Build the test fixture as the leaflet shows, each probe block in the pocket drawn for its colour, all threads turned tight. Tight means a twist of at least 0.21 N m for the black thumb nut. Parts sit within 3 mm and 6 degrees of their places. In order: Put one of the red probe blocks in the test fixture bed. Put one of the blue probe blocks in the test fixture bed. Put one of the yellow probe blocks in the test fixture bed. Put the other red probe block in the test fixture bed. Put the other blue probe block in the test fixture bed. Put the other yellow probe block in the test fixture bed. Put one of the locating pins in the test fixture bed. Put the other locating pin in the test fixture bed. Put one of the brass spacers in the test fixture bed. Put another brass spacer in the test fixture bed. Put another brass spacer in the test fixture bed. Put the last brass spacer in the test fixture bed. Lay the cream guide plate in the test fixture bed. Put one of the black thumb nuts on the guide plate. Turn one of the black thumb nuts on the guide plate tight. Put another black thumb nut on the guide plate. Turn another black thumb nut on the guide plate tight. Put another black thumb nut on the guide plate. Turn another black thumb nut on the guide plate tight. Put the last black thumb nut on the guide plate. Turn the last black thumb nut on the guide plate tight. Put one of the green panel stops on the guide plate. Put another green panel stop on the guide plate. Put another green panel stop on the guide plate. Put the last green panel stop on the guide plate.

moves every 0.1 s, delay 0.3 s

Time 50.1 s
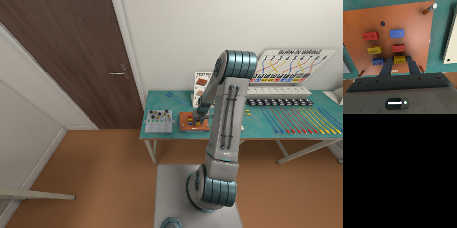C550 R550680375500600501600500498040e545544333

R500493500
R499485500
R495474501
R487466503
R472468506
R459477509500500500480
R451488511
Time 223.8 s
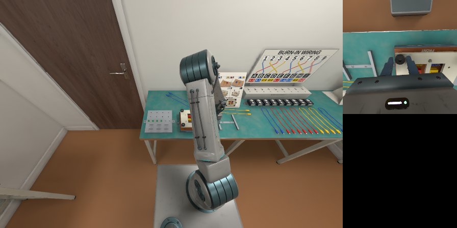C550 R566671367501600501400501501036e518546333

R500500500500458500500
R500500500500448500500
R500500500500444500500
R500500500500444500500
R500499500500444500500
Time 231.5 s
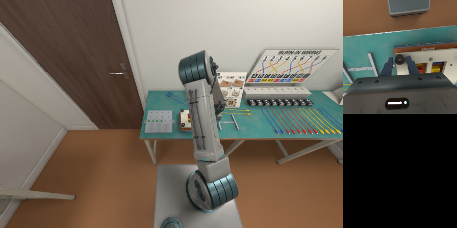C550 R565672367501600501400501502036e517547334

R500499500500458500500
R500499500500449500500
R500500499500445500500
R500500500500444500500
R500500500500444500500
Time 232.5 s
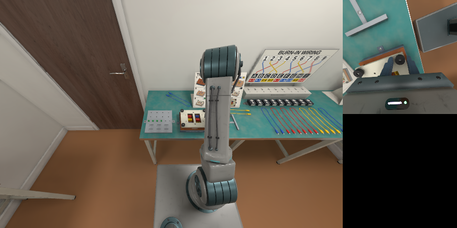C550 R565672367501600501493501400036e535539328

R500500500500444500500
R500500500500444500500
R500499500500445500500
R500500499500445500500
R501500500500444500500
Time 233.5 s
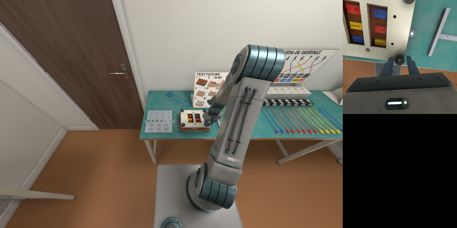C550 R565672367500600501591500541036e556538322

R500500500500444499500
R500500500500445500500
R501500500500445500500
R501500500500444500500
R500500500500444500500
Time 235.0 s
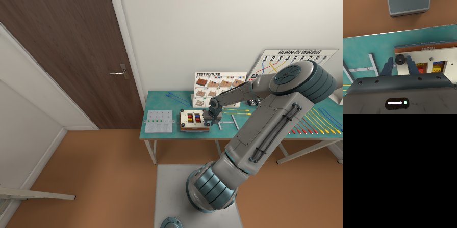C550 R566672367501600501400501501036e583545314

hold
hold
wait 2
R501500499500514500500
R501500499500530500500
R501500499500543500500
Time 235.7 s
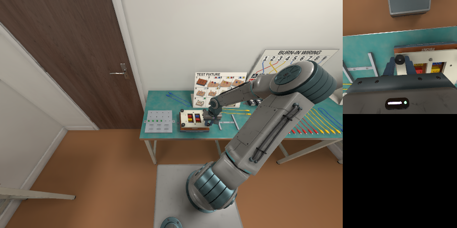C550 R565672367501600501400501501027e583545314

R500500499500552500500
R500500499500556500500
R500500499500557500500
R500500499500557500500
R500500500500557500500
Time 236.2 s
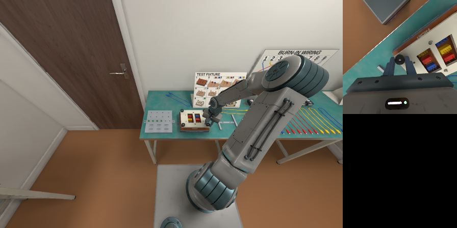C550 R565672367501600501430500571027e574542317

R500500500500556500500
R500500500501556500500
R500500500501556500500
R500500500501556500500
R500500500500556500500
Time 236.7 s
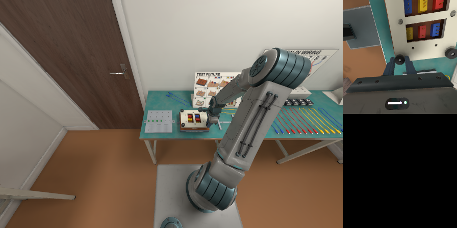C550 R565672367500600500526499597027e564539320

R500500500500556500500
R500500500500556500500
R500500500500555500500
R500500501500548500500
R500500501500539500500
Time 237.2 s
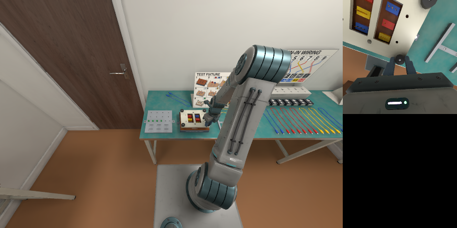C550 R565672367500600501596500526027e554538323

R500500501500532500500
R500500501500527500500
R500500501500524500500
R500500501500522500500
R500500501500519500500
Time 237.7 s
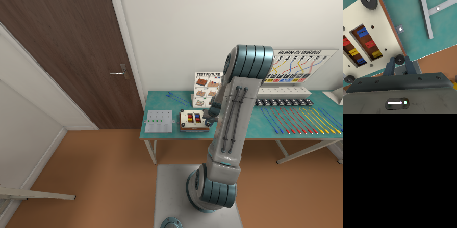C550 R565672367500600501589500454027e547538325

R500500501500515500500
R500500501500509500500
hold
R500500500
hold
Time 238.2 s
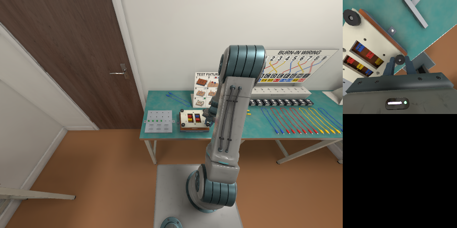C550 R565672367501600500574500433027e544538326

R500500500501501500510
hold
hold
hold
hold
hold
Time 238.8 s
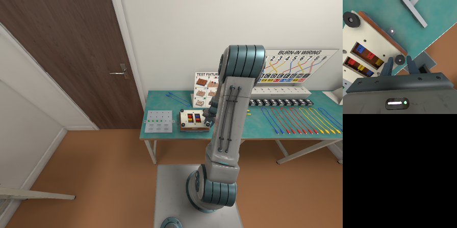C550 R566672367501600501574500432037e544538326

R499493500e494497496
R496485501500499500500
R483480504500496500500
R468480507500492500500
R455485510499489500500
R448492511499488500489
R446497513500487500500
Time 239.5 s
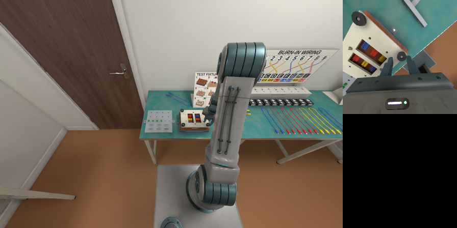C550 R561666368500600501576501435037e538534321

R446500513500487500500
R446503512500487500500
R446505512500487500500
R446507513500487500500
R446508513500487501500
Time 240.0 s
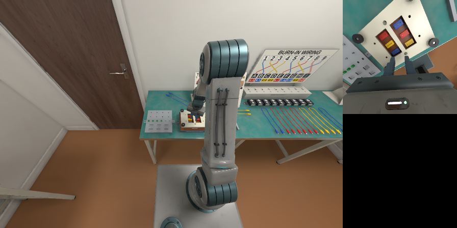C550 R530663375501600501590500457026e525535321

R446510512500487501500
R447511512501487500500
R447514512501487500500
R449517512500488501500
R455520511500489501500
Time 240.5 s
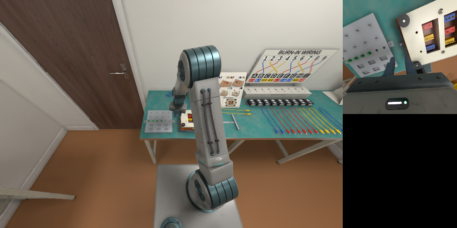C550 R504667382500600501597500477026e512541327

R461522509500490500500
R474521505501494500500
R487517503501497500500
R497509501
hold
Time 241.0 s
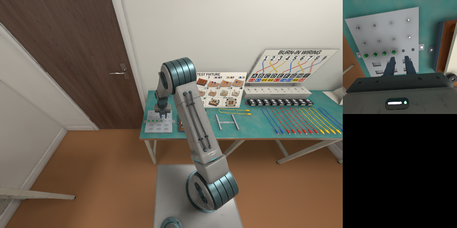C550 R480677388500600501600500497026e500553333

R500500500
hold
R500501500
R501506500
R501513500
R500516500
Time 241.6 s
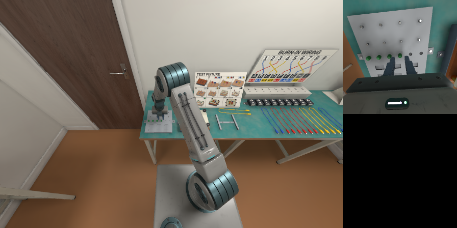C550 R478681388500600501600500499026e499555334

R500514500
R500508500
hold
hold
R500500499500500500481
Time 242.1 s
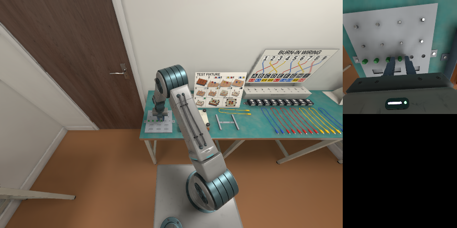C550 R479687388500600501600500499026e498559337

hold
hold
hold
hold
hold
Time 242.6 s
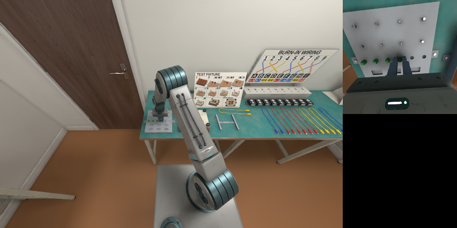C550 R478687388500600501600500499012e498559337

R501493501
R503486501
R514479501
R526476502
R538475504
R544477504
R547481504499500500500
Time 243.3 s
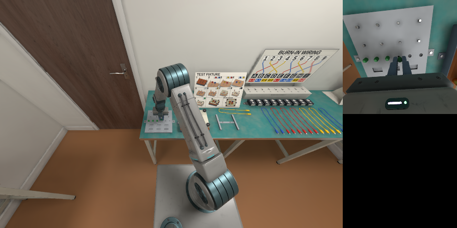C550 R482681388500600502600500499012e503553335

R549483504
R550486505
R549489505
R545494504
R540499504
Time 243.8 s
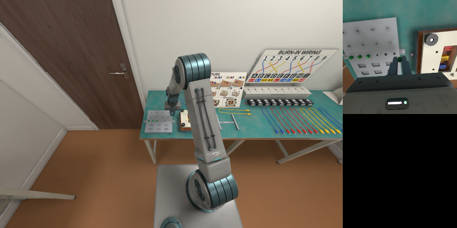C550 R506670390500600501600500499012e519545332

R528505502
R515508501
R505506501
hold
hold
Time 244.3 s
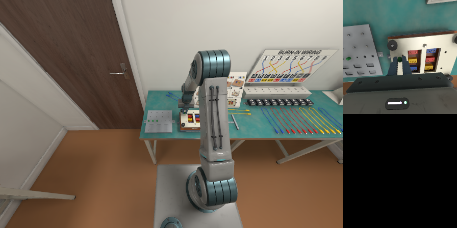C550 R527670392500600501600500499012e528545334

hold
R500501500
R500502499
R500504499
R500504500
R500505500
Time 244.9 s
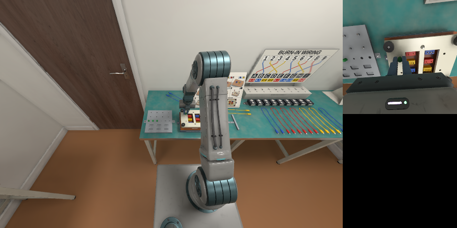C550 R527670392500600501600500499012e528545334

R500505500
hold
R500501500
hold
hold
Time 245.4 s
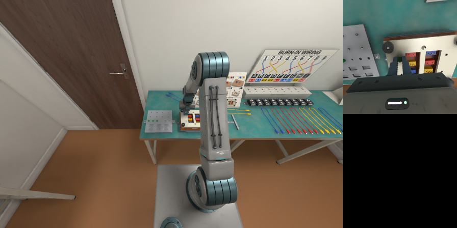C550 R527673392500600501600500499012e528546335

R500500500501500500512
hold
R500500500500500500500
hold
hold
hold
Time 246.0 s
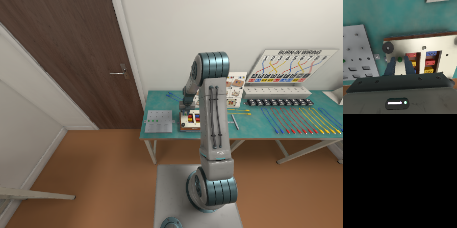C550 R527673392500600501600500499024e528546335

R501493500
R499486500
R490477499
R478473498
R464479497
R453490496500500500503
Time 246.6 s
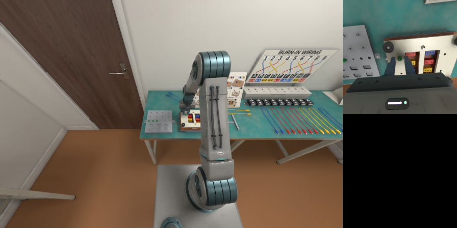C550 R526669392500600501600500499024e527543332

R447500496
R447505496
R448509496
R449513496
R450517496
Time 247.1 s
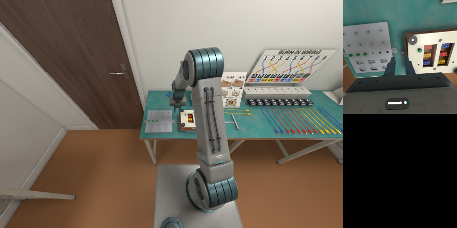C550 R504662390500600501600500499024e515542328

R452521496
R458525496
R467527497
R480524498
R491517499
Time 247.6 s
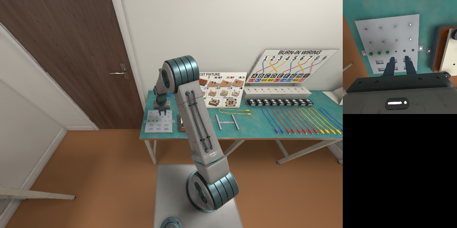C550 R476672389500600501600500499027e500551331

R497509500
hold
R500500500
hold
hold
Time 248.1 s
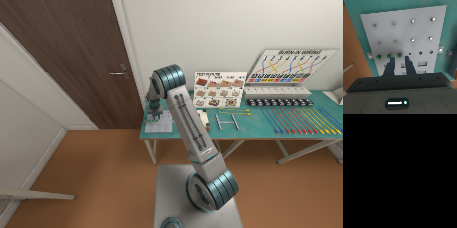C550 R470680388500600501600500499027e495557334

hold
R500507500
R501513500
R501516500
R500514500
R500509500
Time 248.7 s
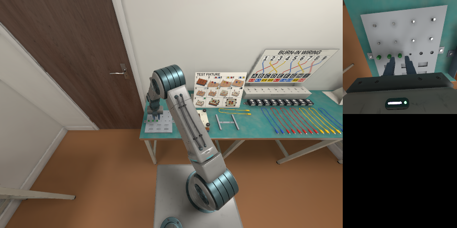C550 R470683388500600501600500499027e495558335

hold
hold
R500499500500500500480
hold
R500500500
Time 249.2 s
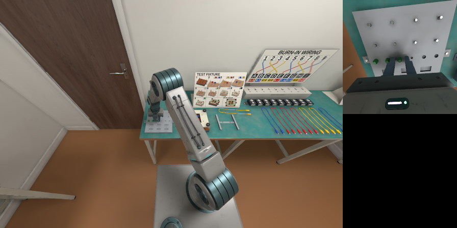C550 R470687388500600501600500499027e494561336

hold
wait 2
R501493500
R503486500
R513478500
R524473501
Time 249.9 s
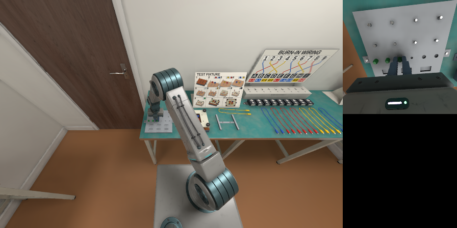C550 R470686388500600501600500499011e495560336

R536472502
R543475502
R547479502
R549481503
R550483503
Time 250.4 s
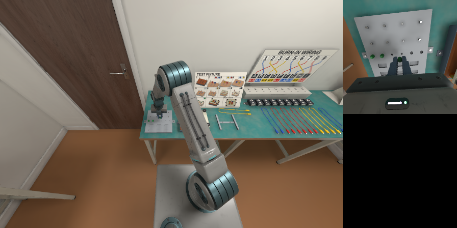C550 R482674389500600502600500499011e505549332

R550485502499500500500
R550487502
R551488503
R551490503
R551492503
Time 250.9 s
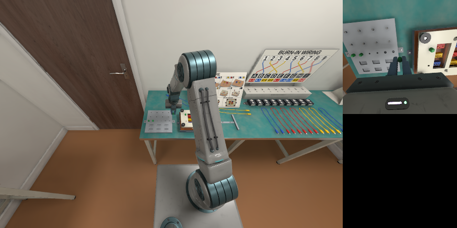C550 R508665389500600501600500499011e521542330

R552494503
R552497503
R552501502
R550506502
R544513502
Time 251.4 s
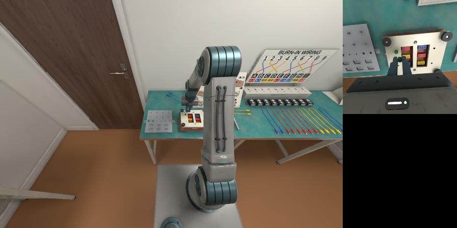C550 R538661391500600501600500499011e535540328

R536519503
R522520502
R509516500
R502508500
hold
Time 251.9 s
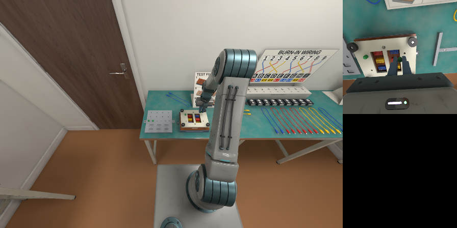C550 R559668391500600500600500499011e546545333

R500500500
hold
hold
R500502500
R500504500
R500505500
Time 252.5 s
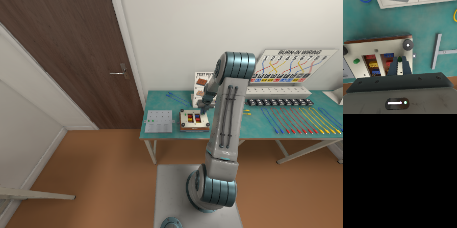C550 R560670391500600501600500499011e546546334

R500505500
R500505500
R500504500
hold
hold
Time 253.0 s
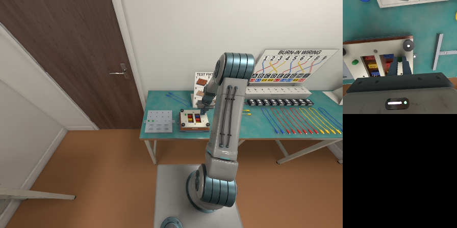C550 R560672391500600500600500499011e547547335

R500502500500500500512
hold
hold
R500499500
hold
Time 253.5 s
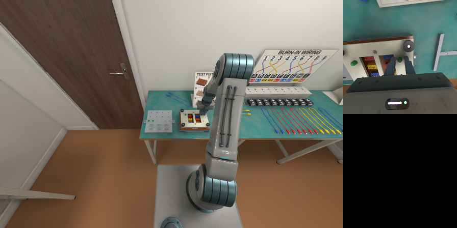C550 R560673391500600501600500499023e547547335

hold
hold
R500493500
R497484500
R486476499
R473473498
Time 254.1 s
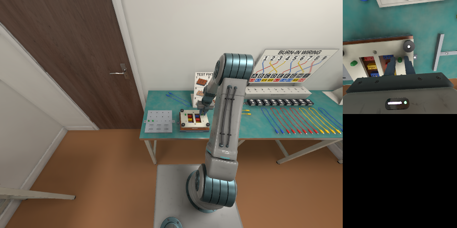C550 R560673391500600501600500499023e547547335

R459477498
R450485497500500500503
R445492498
R445497498
R445501497
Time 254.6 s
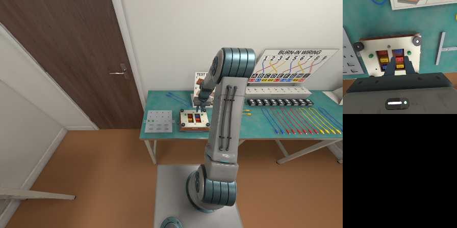C550 R546661391500600501600500499024e537540329

R445503497
R444505497
R445507497
R445509497
R446510498
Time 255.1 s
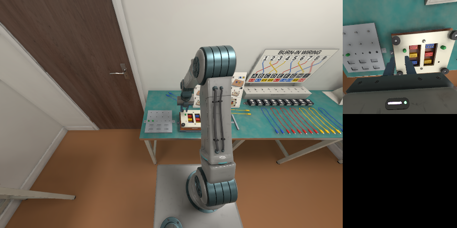C550 R514661390500600501600500499026e522540328

R446512497
R446514497
R447517497
R449519498
R454521498
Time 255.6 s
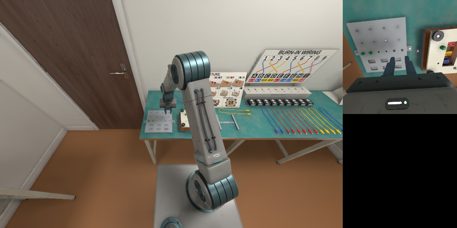C550 R484667389500600501600500499026e507546330

R462523498
R475521499
R487516499
R496509500
hold
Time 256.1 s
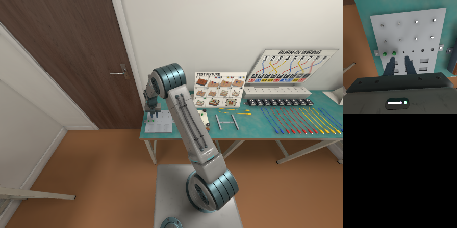C550 R463678388500600501600500499026e493558333

hold
hold
R500506500
R500513500
R500517500
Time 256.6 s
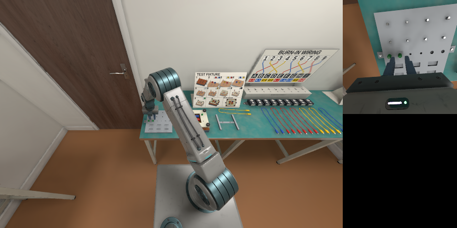C550 R461681388500600501600500499026e492559334

R501515500
R501508499
R500503499
hold
R500500500500500499480
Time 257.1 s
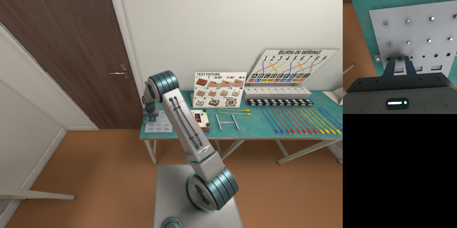C550 R462687388500600501600500499026e491563336

hold
R500500500500500500500
hold
hold
hold
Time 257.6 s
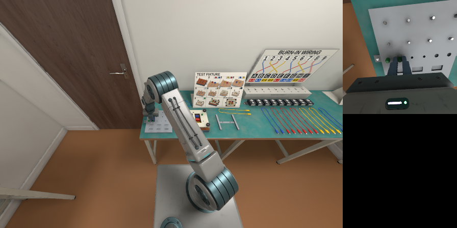C550 R461687388500600501600500499011e490564336

R501492500
R504484500
R515475498
R528472495
R541473493
